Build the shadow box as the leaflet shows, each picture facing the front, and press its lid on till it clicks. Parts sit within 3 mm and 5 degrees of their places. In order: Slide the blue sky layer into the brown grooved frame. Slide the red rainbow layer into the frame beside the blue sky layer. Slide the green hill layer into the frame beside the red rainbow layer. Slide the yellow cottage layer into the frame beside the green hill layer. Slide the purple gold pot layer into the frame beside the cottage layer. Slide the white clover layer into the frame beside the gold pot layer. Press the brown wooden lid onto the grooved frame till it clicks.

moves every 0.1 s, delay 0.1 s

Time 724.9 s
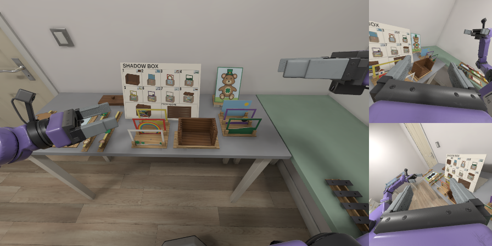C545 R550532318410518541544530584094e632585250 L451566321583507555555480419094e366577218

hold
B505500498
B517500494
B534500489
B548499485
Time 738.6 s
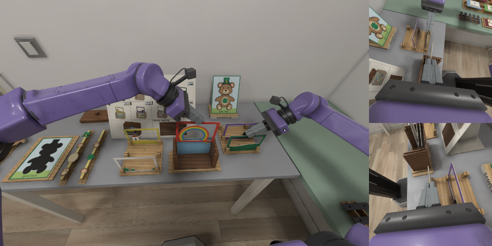C545 R565612340425565497495500600001e630575261 L515584332571571504505500400001e408549282

L496507500500500495500
L496512499500500495500
L496519500500500496500
L496531499
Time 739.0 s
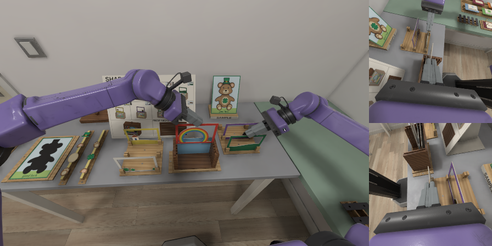C545 R565612340425566496495500600001e631575261 L514587332574567504505500400001e405552281

L497542500500500498500
L498547500
R499499500 L499546500
R499493500 L500536500
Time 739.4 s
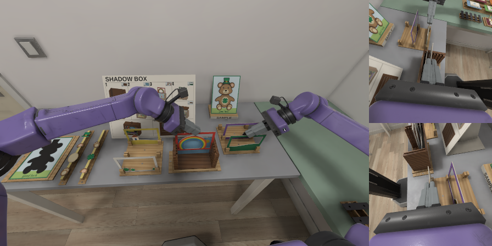C545 R565612340425566496495500600001e631575261 L513600332576565504505500400001e402558282

R499483499 L500527499
R500465499 L500516499
R500448499 L500508499500500500510
R498436499 L500503500500500500506
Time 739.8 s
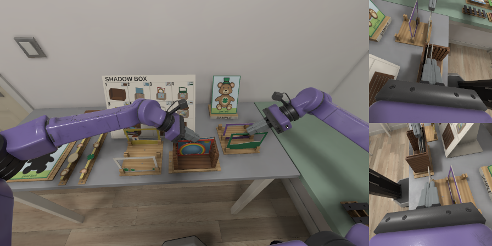C545 R564605340424565496495500600001e630575261 L513608332576565504505500400001e402563283

R493432499
R480438496500500499500
R465447493 L499499500
R448465489500500498500 L499492500
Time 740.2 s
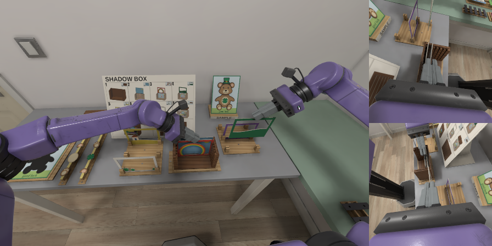C545 R561585339425566497495500600001e629570263 L513609332576565504505500400003e402564283

R438481487500500498500 L495484501500500500525
R432494486500500497500 L481479506e490491491
R430500486500500497500 L464479511
R429502486500500497500 L447486517
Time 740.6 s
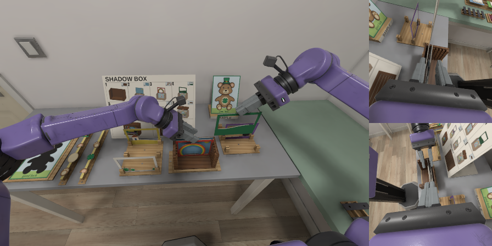C545 R542578335427568497495500600001e626562268 L510604333576565504505500400028e401562283

R429502486 L437494519500500499500
R430503486500500498500 L432501521
R434503487500500498500 L431504521
R446502489 L431505521500501499500
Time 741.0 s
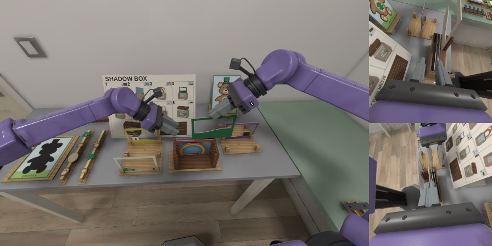C545 R520578331429571496495500600001e621554275 L491602339576565504505500400028e393563276

R460502492 L431505521
R477501495 L432505521500500499500
R490501498500501500500 L436504520500500499500
L448503516
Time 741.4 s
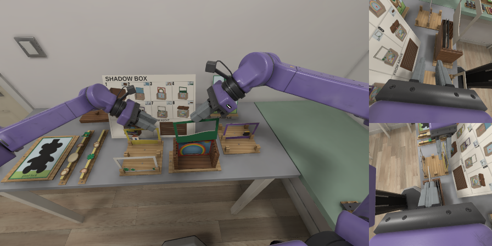C545 R507579328430572496495500600001e614548281 L469603346577564504505500400028e386567271

R500500500 L462503512
L478502507
hold
hold
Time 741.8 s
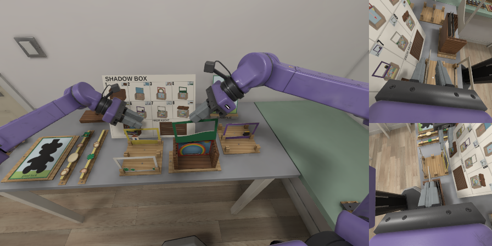C545 R507579328430572497496501600001e613547281 L456604349578563504505500400028e384568269

hold
hold
R501504499501499500500 L501506500
R501508499 L501513500
R501511499 L501519500
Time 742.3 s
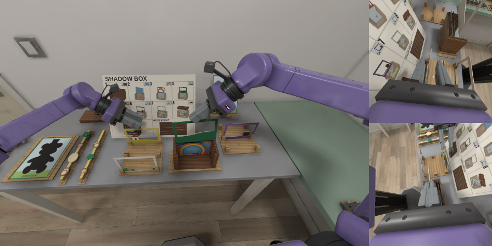C545 R507580328430572497495500600001e613547282 L456605350577563504505500400028e384568269

R501512500 L501519499
R499510500500500501500 L500515499
R498508500500500502500 L500509500500500500472
R499505500500500503500
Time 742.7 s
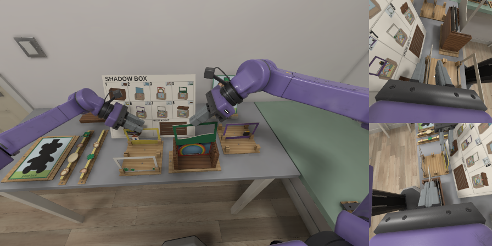C545 R507583328430571497495500600001e614549282 L456611350577563504505500400028e384571269

R501504500500500504500
R503504500500500504500
R504507500499500504500
R504512500499500504500
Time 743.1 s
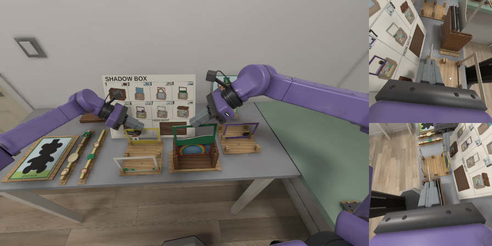C545 R507585328427569497495499600001e615551281 L456611350577563504504500400001e384571270

R504520500499500504500
R504531500500500503500
R503542500
R502546501
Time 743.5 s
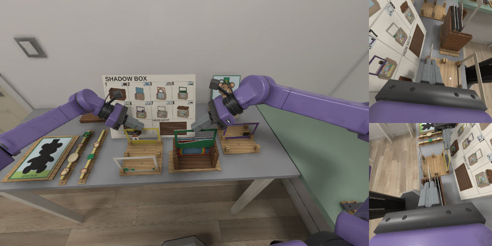C545 R509591328425566496495500600001e617555281 L456611350577563503504500400001e384571270

R501545500 L500499500
R500536500 L500492500
R500527500 L500481500
R500516500 L500462499
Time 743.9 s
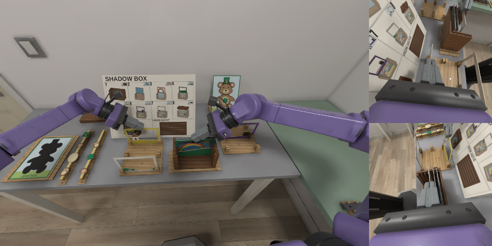C545 R509605328424565496495500600001e618559282 L456610350577563503504500400001e384571269

R500508499500500500510 L500445499
R500503499500500500506 L503433498
L509429496
L524438491500500501500e509470500
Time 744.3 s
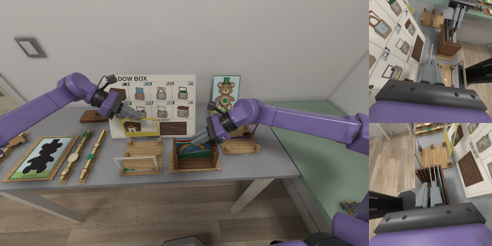C545 R509608328424565496495500600003e618560282 L457593349577563504505500400001e384565269

R500499501 L540451484500500502500
R501492500 L555469477500500503500
R505484502500500500525 L564485474500500503500
R519479509 L568496472500500503500
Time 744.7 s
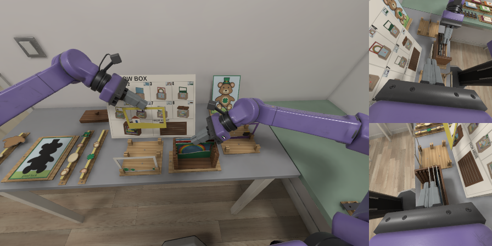C545 R509607328424565496495500600004e618560282 L469578344576565504505500400001e387557269

R535480519500500501500 L569501472500500502500
R551487527 L569502472500500502500
R560495532 L570502472500500502500
R565502534500500501500 L570502472500500503500
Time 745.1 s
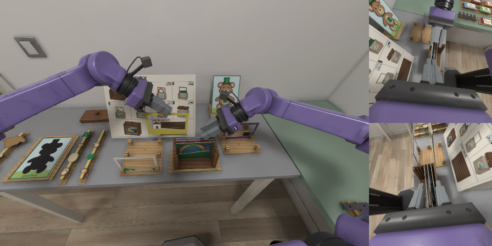C545 R520601334424565496495500600028e621562278 L491578336574567504505500400001e393553273

R566504535 L566502473
R566505534500500501500 L554502478500500502500
R566505534 L539501484
R565506534 L522500490
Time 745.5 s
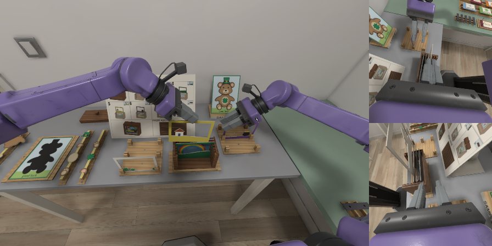C545 R541602345423564496495500600028e624566274 L511579327572570503505500400001e402548278

R562506533500500500500
R551505527 L502500498500500500500
R537504520500500500500 L500500500
R521502512
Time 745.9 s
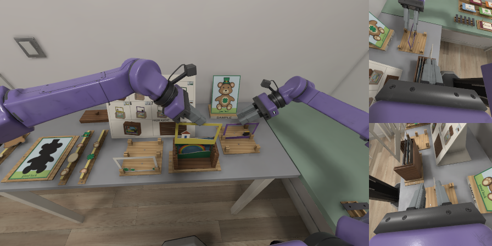C545 R560604355422563496495500600028e624566275 L515579326571570504505500400001e405547279

hold
hold
hold
R500500500
hold
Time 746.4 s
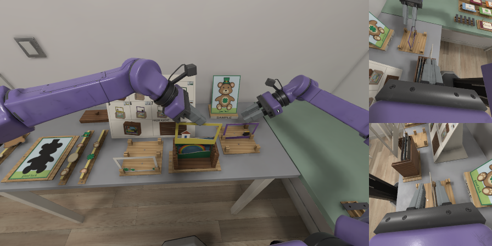C545 R564604357423563496495500600028e623566277 L515579326571570503505500400001e405547279

R500504500 L500502500
R500510500 L499505500
R500517499 L499508499
R500520499 L499510500
R500517500 L500510500
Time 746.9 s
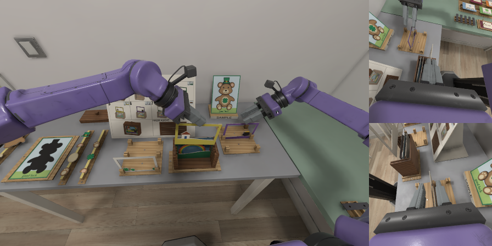C545 R564607357423563496495500600028e623566277 L515580326571570503505500400001e405547279

R500512500 L501509500500499499500
R500506500500500500472 L501506500500499498500
L500505500500500497500
L498504499500500496500
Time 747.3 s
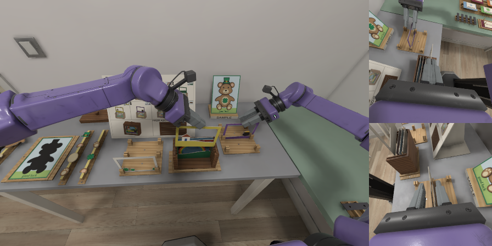C545 R564611357423563496495500600017e623567277 L515583326572569504505500400001e404549280

L496505499500500495500
L495509500501500495500
L495515500500500496500
L496525500500500497500e492512500
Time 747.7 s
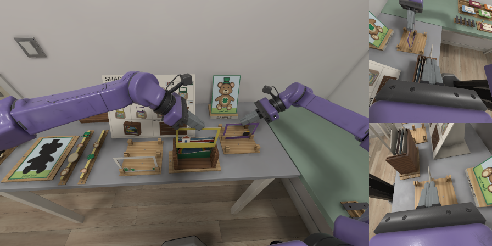C545 R564612357423563496495500600001e623567277 L515585326575566504505500400001e402552279

L497537500500500498500
R500496500 L498545500
R499489500 L498547500
R499475500 L499541499
